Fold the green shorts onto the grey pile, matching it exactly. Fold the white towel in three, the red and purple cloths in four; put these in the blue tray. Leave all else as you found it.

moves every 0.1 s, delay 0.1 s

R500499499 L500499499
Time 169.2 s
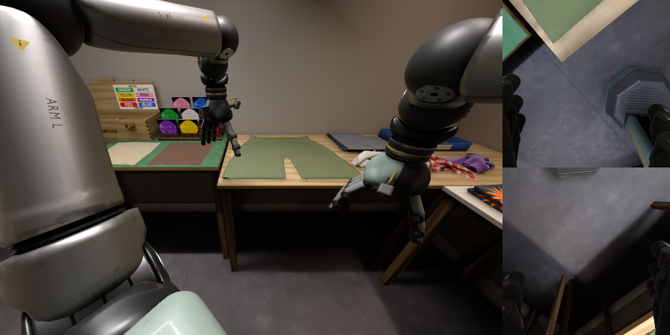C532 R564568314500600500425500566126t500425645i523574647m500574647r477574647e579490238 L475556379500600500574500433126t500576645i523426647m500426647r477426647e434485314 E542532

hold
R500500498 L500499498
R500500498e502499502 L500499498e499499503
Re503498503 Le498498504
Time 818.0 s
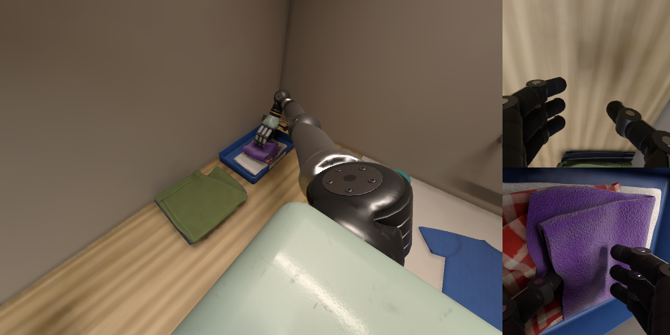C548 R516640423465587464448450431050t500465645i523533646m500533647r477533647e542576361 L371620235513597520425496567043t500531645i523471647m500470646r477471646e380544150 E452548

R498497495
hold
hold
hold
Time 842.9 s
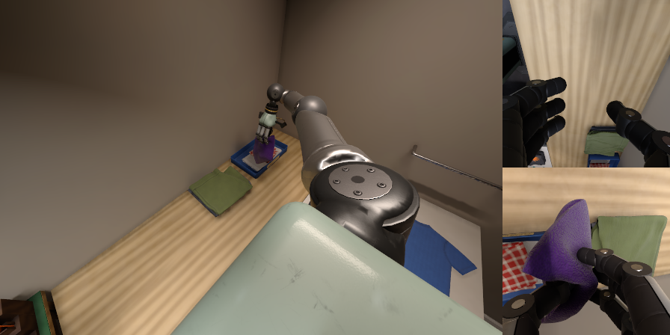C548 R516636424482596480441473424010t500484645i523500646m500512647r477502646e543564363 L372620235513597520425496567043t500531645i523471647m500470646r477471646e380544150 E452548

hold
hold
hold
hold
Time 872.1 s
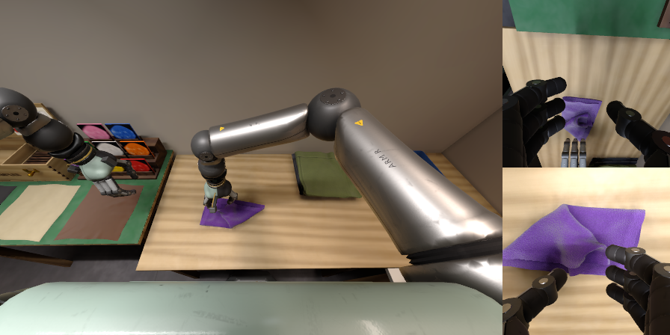C552 R472646325497600500400497496041t500470645i523529647m500528647r477529647e542547322 L394621329524597504500496600043t500531645i523471647m500470646r477471646e356545257 E500552

R523483490499500502500
R523483490499500502500
R523483491
R523483491500500501500e523487500
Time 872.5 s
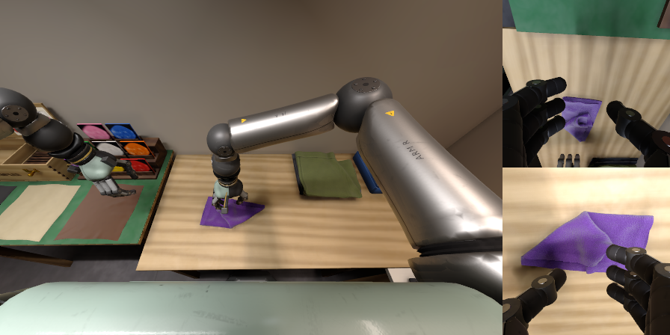C552 R482639321495600500400495496041t500470645i523529647m500529647r477529647e554543323 L394621329524597504500496600043t500531645i523471647m500470646r477471646e356546257 E500552

R523484491500500502500e523480498
R523483491e524476497
R522483491499500502500e524482496
R521484491e523488496
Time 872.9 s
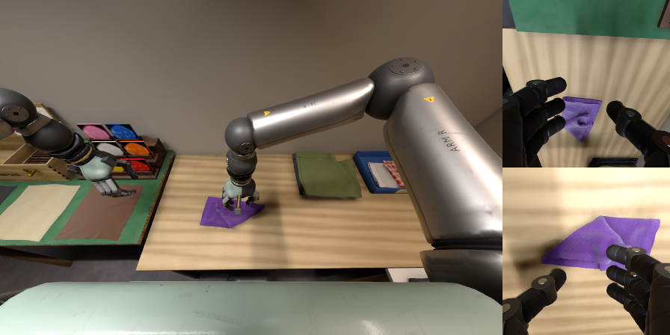C552 R491632318492600500400492496041t500470645i523529647m500529647r477529647e566534322 L394621329524597504500496600043t500531645i523471647m500470646r477471646e356546257 E500552

R514490494
R505496498500500500500
hold
R500500499
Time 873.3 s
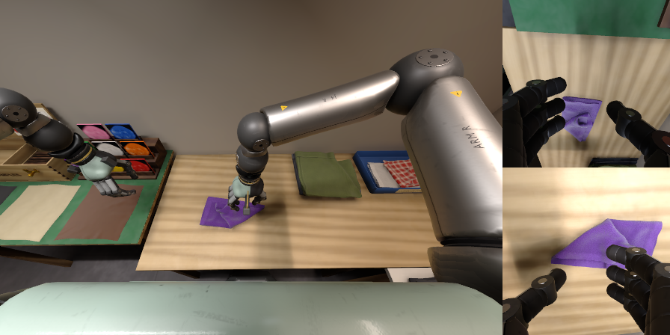C552 R494630316491600500400491496041t500470645i523529647m500529647r477529647e569532322 L394621329524597504500496600043t500531645i523471647m500470646r477471646e356546257 E500552

hold
hold
R506500501501493500500t500501500i500499500m500499500r500499500 L507501499501504501500t500497500i500503500m500503500r500503500
R511500504502485501500 L513503500501508501500t500497499i500502499m500501500r500501500
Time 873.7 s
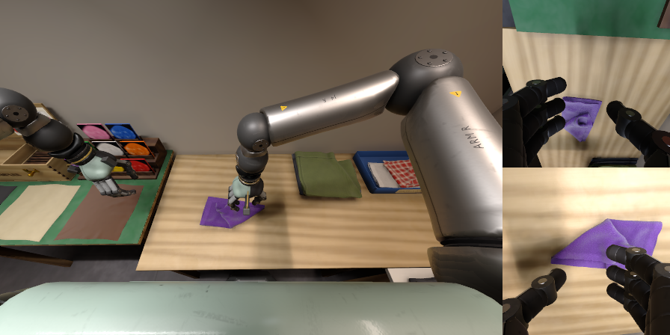C552 R495630317492600500401492492041t500470645i523529647m500529647r477529647e570532321 L395621329524597504502496600042t500530645i523471647m500471646r477471646e356545257 E500552

R513500505502482501500 L516504500501509501500t500491498i500505499m500504500r500504500
R514501505502483501500 L515504500502509501500t500498500i500501500m500501500r500502500
R513501505502483501500 L514503500502509501500t500497500i500502500m500501500
R512500505502483500500 L515503500502509501500t500502501i500499501m500501501
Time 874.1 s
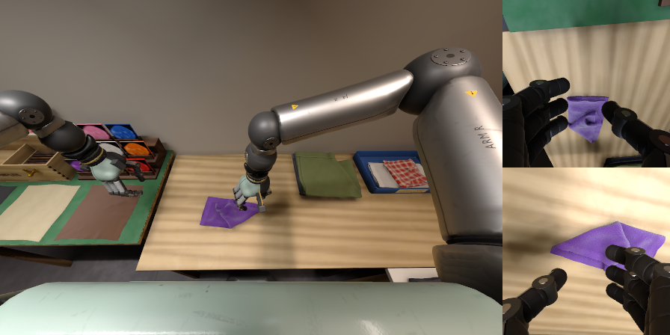C552 R500630319490599500406491466040t500471645i523528647m500528647r477528647e576532320 L401624329523597503516494599035t500526644i523474646m500473646r477474646e357545261 E500552

R512500504502483500500 L515504500502509501500
R512500504502483501500e510495496 L514504500501509501500m500501500
R513500505502482501500 L515503500501509501500
R513501505502483501500 L515503500502509501500
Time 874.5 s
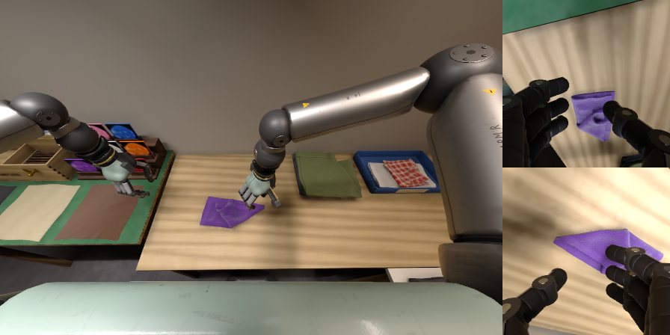C552 R505631322489599501419492443040t500471645i523528647m500528647r477528647e581529319 L407625330522598501529492595035t500527645i523473647m500474647r477474646e359545265 E500552

R513501505502483501500 L515504500502509501500
R512500504502483500500 L514504500502509501500
R512500505502483500500 L514504500502509501500
R512501505502482501500 L514504500501509501500
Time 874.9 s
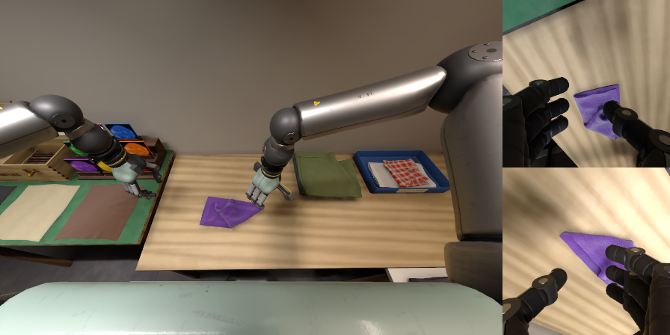C552 R510631324488599501436493423040t500471645i523528647m500528647r477528647e585529317 L413627331520598501542490590035t500527645i523473647m500474646r477474646e360545269 E500552

R513501505502483501500 L515503500501509501500
R513501504502483501500 L515503501502510501500
R513500504502483500500e508495496 L515503500502509501500
R512500505503483500500e507494496 L514504500502509501500
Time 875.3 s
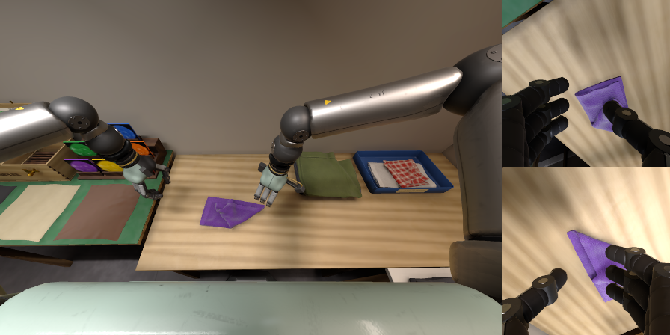C552 R515632326487599500458495409040t500471645i523528647m500528647r477528647e590528315 L419629331519598501554489583035t500527645i523473647m500474646r477474646e362545273 E500552

R512500505503483501500 L514504500502509501500
R512501505502483501500 L514504500501509501500
R513501505502483500500 L515503500501509501500
R512500504502482500500 L515504500502509501500
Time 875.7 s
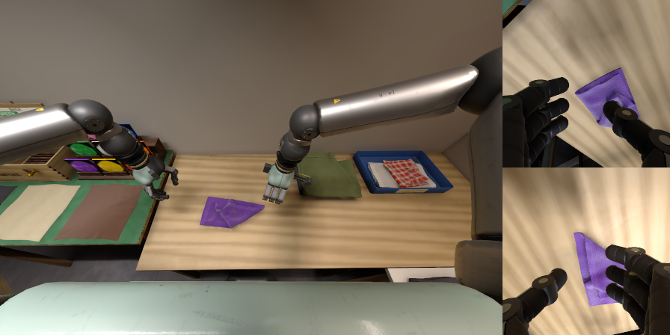C552 R520632329487599500483498402040t500471645i523528647m500528647r477528647e594527313 L424632332517598500566488575035t500527645i523473647m500474646r477474646e364545279 E500552

R509501503502482501500 L515506500502510501500
R506502502502482501500 L516508500502511500500
R505503502503482500500 L516508500502511500500e509498514
R504503502503482500500 L516509501502511500500e511499515
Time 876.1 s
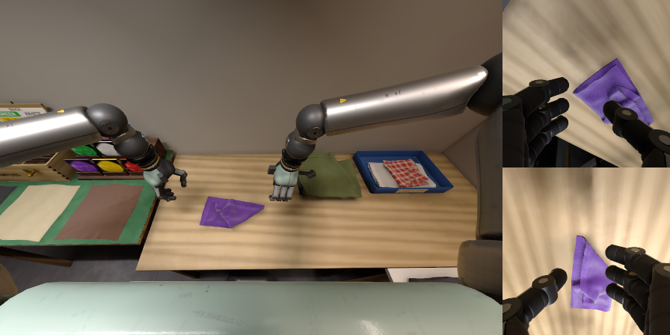C552 R523634331486599500511501401040t500471645i523528647m500528647r477528647e596527312 L431636332517599500577487563035t500527645i523473647m500474646r477474646e368545284 E500552

R504503501503482500500 L516508501502511500500
R504503501503482500500e498497500 L516509500502512501500
R504502501503482500500 L516508500502512501500
R504503501502482500500 L516509500502511500500
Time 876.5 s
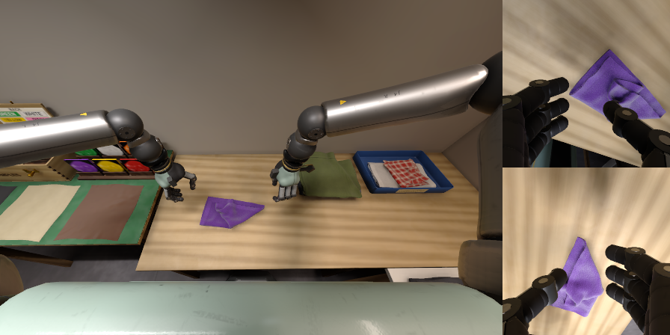C552 R524635332486599500537505407040t500471645i523528647m500528647r477528647e596526312 L438640333516599500587486548035t500527645i523473647m500474646r477474646e372546290 E500552

R504503501502482500500 L516509500502511500500
R504502501503482500500 L516509501502511500500
R504503501503482500500 L516508501502511500500
R504503501503482500500 L516508500502511501500
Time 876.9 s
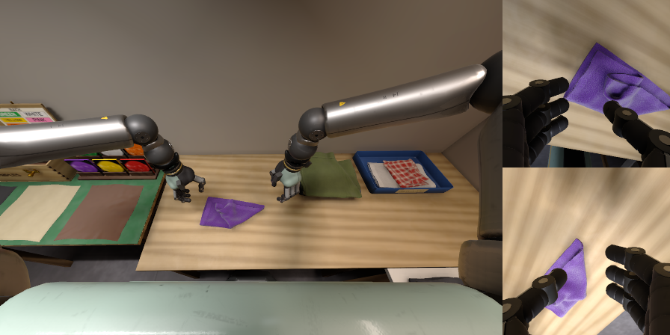C552 R526637333486599500561508421040t500471645i523528647m500528647r477528647e596526312 L444644334516599500593485532035t500527645i523473647m500474646r477474646e376548295 E500552

R504502501503482500500 L516509500502511501500
R504502502503482500500 L516509501502512500500
R504503502502482500500 L516509501502512500500
R504503501502482500500e504507500 L516509500502511501500
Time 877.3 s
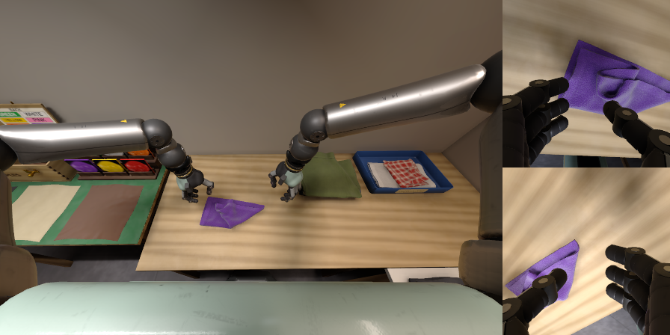C552 R527638334486599500580511441040t500471645i523528647m500528647r477528647e595525312 L451648334515599500598485515035t500527645i523473647m500474646r477474646e381550300 E500552

R504503501503482500500e504508500 L516509500502511501500
R504503501503482500500 L516508500502511500500
R504503501503482500500 L516508500502511500500
R503502501502483500500e502505501 L514508500502510500500
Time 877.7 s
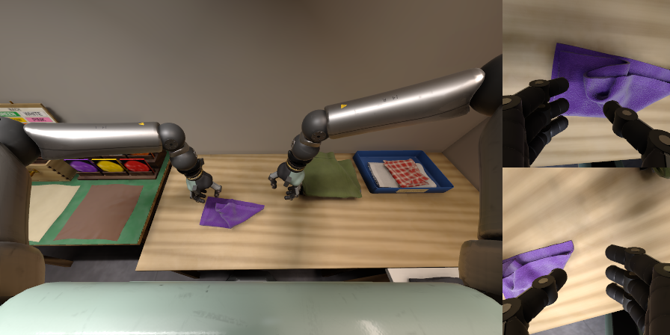C552 R529640335486599500593513466040t500471645i523528647m500528647r477528647e597527311 L458652335514599500599486498035t500527645i523473647m500474646r477474646e387551305 E500552

R502501500501489500500 L509505500501507500500
hold
hold
hold
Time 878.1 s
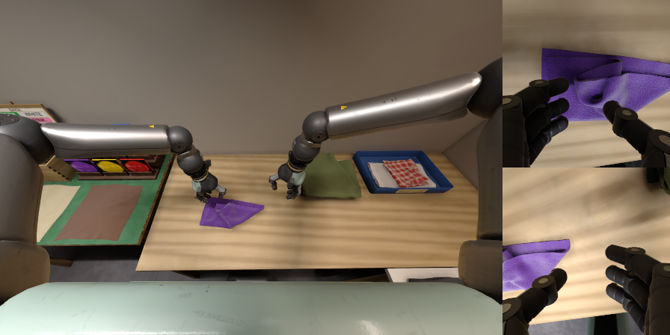C552 R529640335486599500596513475040t500471645i523528647m500528647r477528647e597528311 L460654335514599500599486492035t500527645i523473647m500474646r477474646e389552307 E500552

hold
hold
R499499499 L499499500
hold
hold
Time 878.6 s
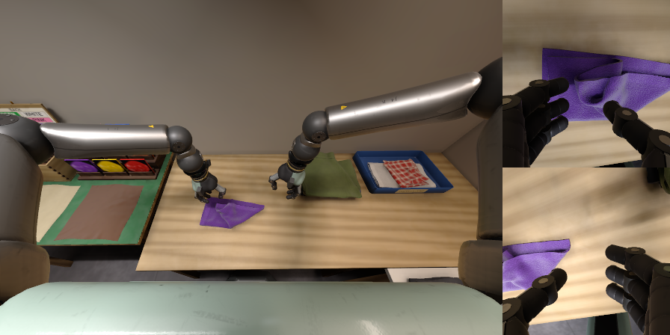C552 R529640335486599500596513475040t500471645i523528647m500528647r477528647e597528311 L460654335514599500599486492035t500527645i523473647m500474646r477474646e389552307 E500552

hold
L500501499
L501503498
L501504498
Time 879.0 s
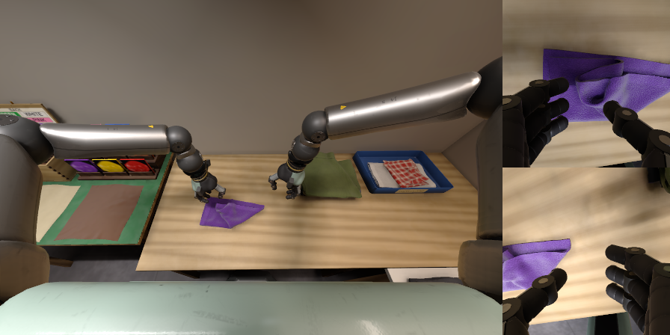C552 R529640335486599500596513475040t500471645i523528647m500528647r477528647e597528312 L460655335514599500599486492035t500527645i523473647m500474646r477474646e389553307 E500552

L501505498
L500505498
L500505498
L500505498
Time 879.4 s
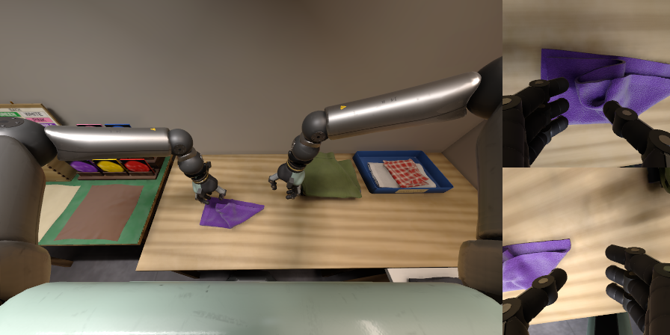C552 R529640335486599500596513475040t500471645i523528647m500528647r477528647e597528312 L460657335514599500599486492035t500527645i523473647m500474646r477474646e390554307 E500552

L501505497
L501505498
L500505498
L500505498
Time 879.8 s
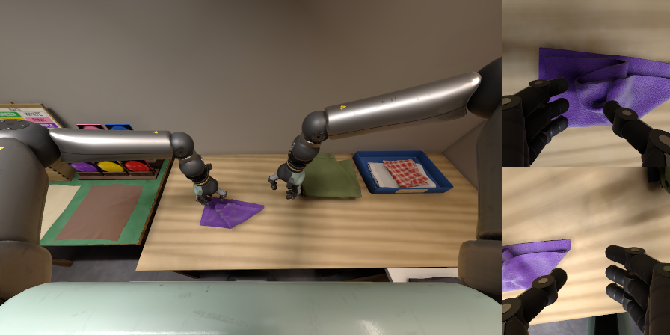C552 R529640335486599500596513475040t500471645i523528647m500528647r477528647e597528312 L460660334514599500599486492035t500527645i523473647m500474646r477474646e390555307 E500552

L500504498
L501505498
L501505498
L501505498
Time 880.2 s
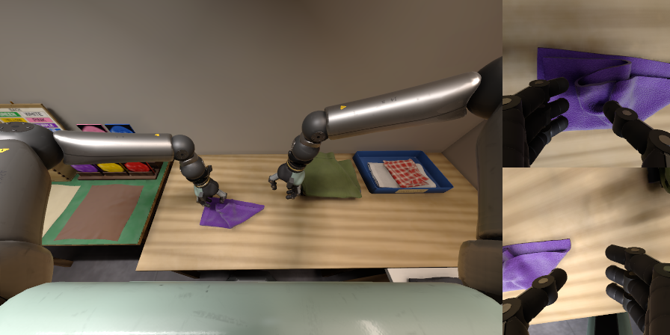C552 R529640335486599500596513475040t500471645i523528647m500528647r477528647e597528312 L460662334514599500599486492035t500527645i523473647m500474646r477474646e390557307 E500552

L501504498
L500505498
L500505498
L501505498
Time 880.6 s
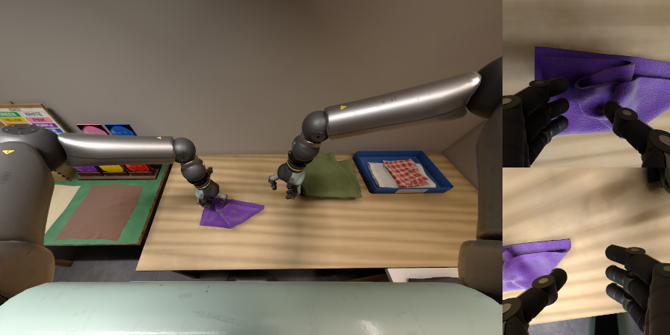C552 R529640335486599500596513475040t500471645i523528647m500528647r477528647e597528312 L460664333514599500599486492035t500527645i523473647m500474646r477474646e391558307 E500552

L501504498
L500505498
L500505499
L501505499
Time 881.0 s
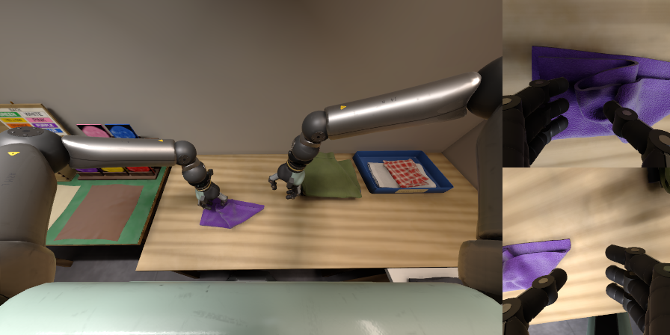C552 R529640335486599500596513475040t500471645i523528647m500528647r477528647e597528312 L461667333514599500599486492035t500527645i523473647m500474646r477474646e391560307 E500552

L501504498
L500504497
L500505498
L500505498
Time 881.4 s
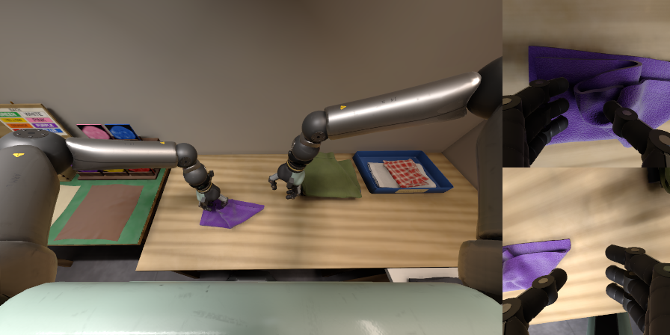C552 R529640335486599500596513475040t500471645i523528647m500528647r477528647e597528312 L461669333514599500599486492035t500527645i523473647m500474646r477474646e392561307 E500552

L501505498
L501505499
L500504499
L500502498
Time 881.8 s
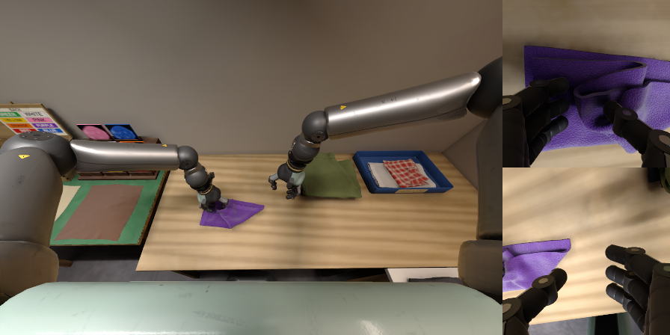C552 R529640335486599500596513475040t500471645i523528647m500528647r477528647e597528311 L461672332514599500599486492035t500527645i523473647m500474646r477474646e392563308 E500552

hold
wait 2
Lt500496500i500504500m500503500r500503500
Lt500495500i500506500m500504500r500504500
Lt500495500m500504500r500504500
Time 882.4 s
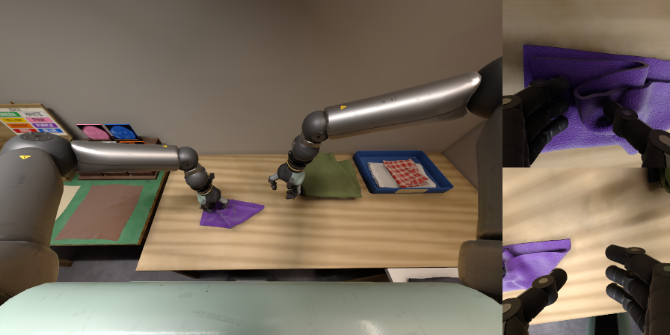C552 R529640335486599500596513475040t500471645i523528647m500528647r477528647e597528312 L461672332514599500599486492033t500526645i523475647m500476646r477475646e392563308 E500552

Lt500495500i500506500m500504500r500504500
Lt500495500i500506500m500504500r500504500
Lt500495500i500506499m500504500r500504500
Lt500495500i500506499m500504500r500504500
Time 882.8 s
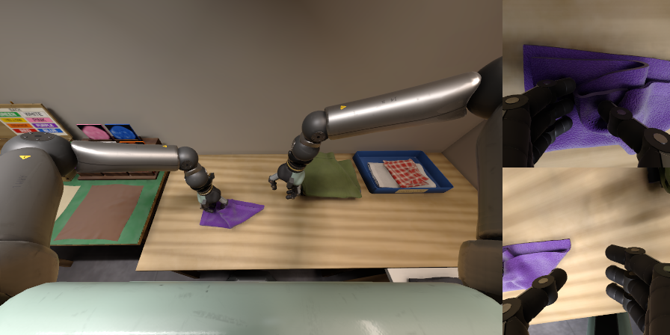C552 R529640335486599500596513475040t500471645i523528647m500528647r477528647e597528312 L461672332514599500599486492022t500520645i523482647m500480646r477480646e392563308 E500552

Lt500495500i500506500m500504500r500504500
Lt500495500m500504500r500504500
Lt500495500i500504500m500504500r500504500
Lt500495500i500505500m500504500r500504500
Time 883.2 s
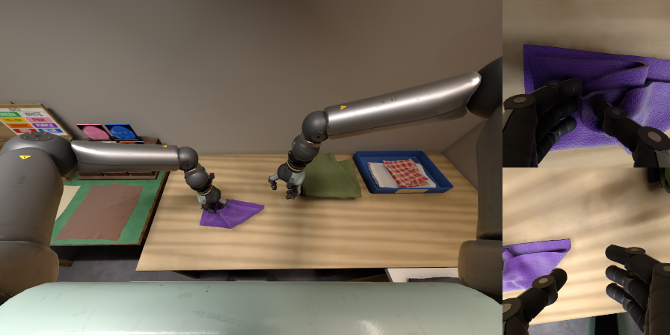C552 R529640335486599500596513475040t500471645i523528647m500528647r477528647e597528312 L461672332514599500599486492013t500515645i523488647m500485646r477484646e392563308 E500552

Lt500495500i500505500m500504500r500504500
Lt500495500i500505500m500505500r500504500
Lt500495500i500506500m500505500r500504500
Lt500494500i500506500m500505500r500504500
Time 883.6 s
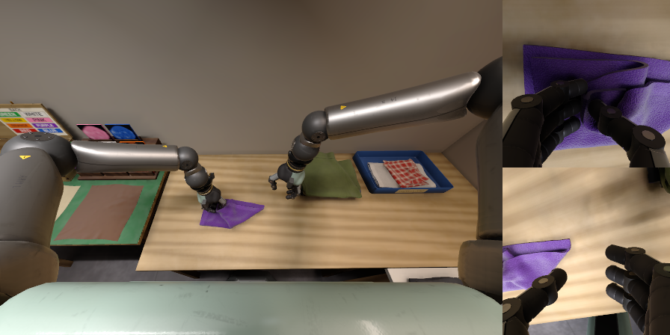C552 R529640335486599500596513475040t500471645i523528647m500528647r477528647e597528312 L461672332514599500599486492004t500510645i523493647m500489647r477489646e392563308 E500552

Li500506500m500506500r500504501
Lt500497499m500507499r500505500
Lm500503499r500505500
Lr500506499
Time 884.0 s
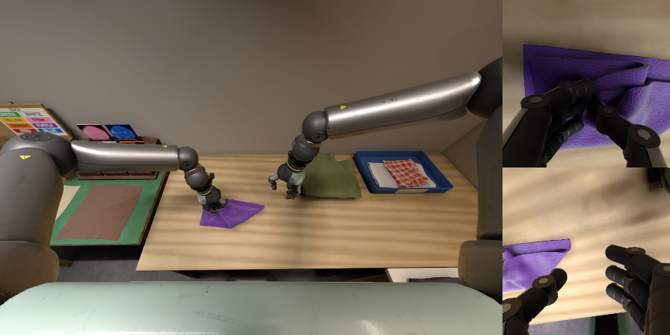C552 R529640335486599500596513475040t500471645i523528647m500528647r477528647e597528312 L461672332514599500599486492003t500510647i523499647m500489648r477493647e392563308 E500552

Lt500497498r500506499
Lt500491496i500503498m500507497r500502498
Lt500481491i500508496m500512496r500506497
Lt500473484i500513493m500517493r500510494
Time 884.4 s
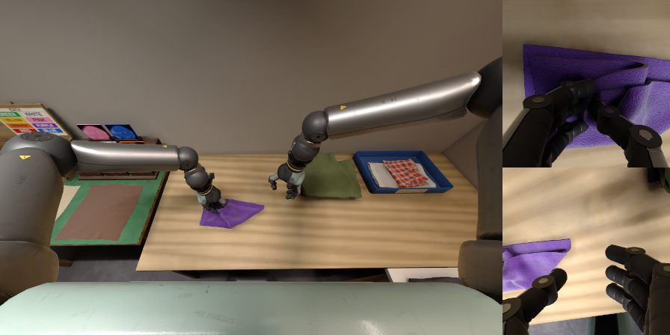C552 R529640335486599500596513475040t500471645i523528647m500528647r477528647e597528312 L461672332514599500599486492003t500510646i523501646m500489648r477497646e392563308 E500552

Lt500471483i500512494m500519492r500512494
Lt500473483i500507496r500509495
hold
Lr500504498
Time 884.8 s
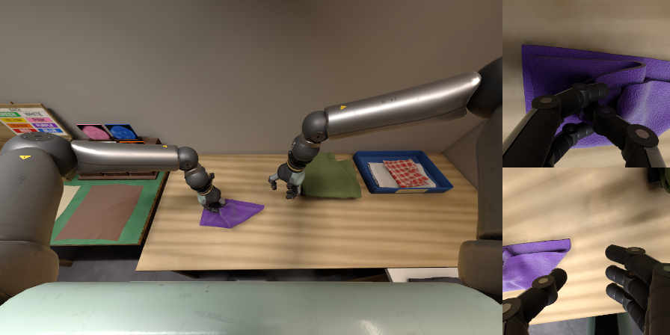C552 R529640335486599500596513475040t500471645i523528647m500528647r477528647e597528312 L461672332514599500599486492001t500505645i523513640m500487648r477505642e392563308 E500552

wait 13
L501494498
L503489496e500491502
L504486496
L504486496
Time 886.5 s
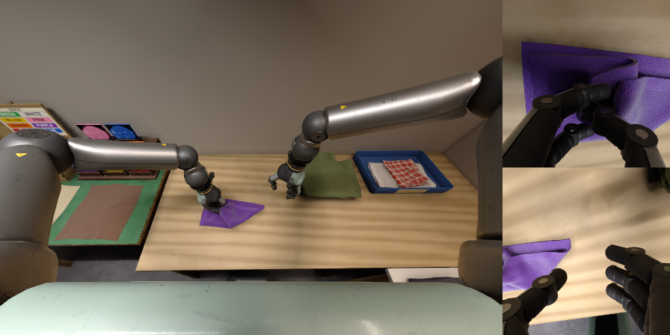C552 R529640335486599500596513475040t500471645i523528647m500528647r477528647e597528311 L462668331514599500599486492001t500505644i523513640m500486648r477506642e392560308 E500552

L504486496
L504486495
L503486495
L503486496
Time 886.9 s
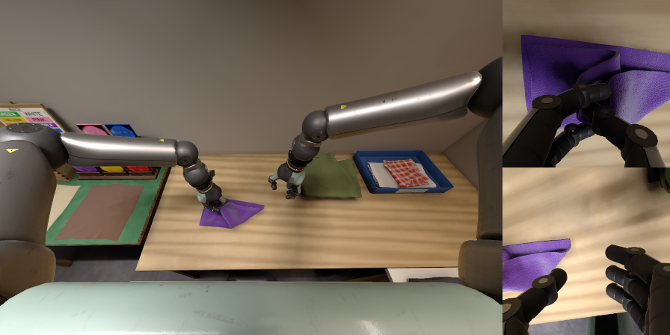C552 R529640335486599500596513475040t500471645i523528647m500528647r477528647e597528311 L463662329514599500599486492001t500504644i523513640m500486648r477506641e392557308 E500552

L504486496
L504487495
L502492497
hold
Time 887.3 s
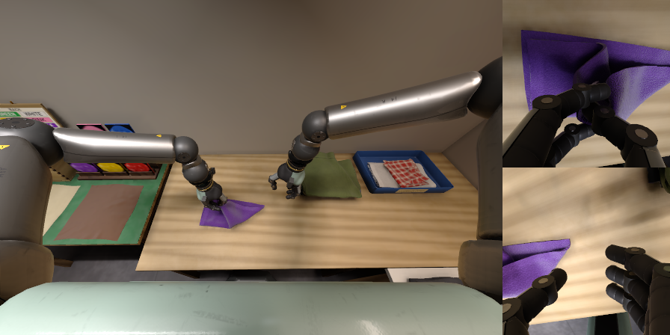C552 R529640335486599500596513475040t500471645i523528647m500528647r477528647e597528312 L465658328514599500599486492001t500504644i523513640m500486648r477506641e391555308 E500552

L500499499
hold
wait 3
L504496492498498500500
L509492485497496499500
